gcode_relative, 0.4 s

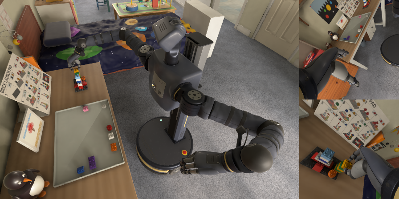R 496 -609 107, 2 -1 -100, 99 -12 2, 13, tips 16 28 124, 15 68 125, 7 45 62, -10 43 56, -22 42 51. L 220 472 283, 0 -1 -100, -71 70 -1, 96, tips 15 12 123, 21 -106 124, 4 -106 125, -13 -107 122, -28 -104 102. Base. Camera 499 571 902, -33 -58 -74, -88 48 2

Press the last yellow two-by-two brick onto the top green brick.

T1 G91 G1 X0.1 Y-0.4 Z11.1 A-0.1 B-0.3 C1.1 S0.0
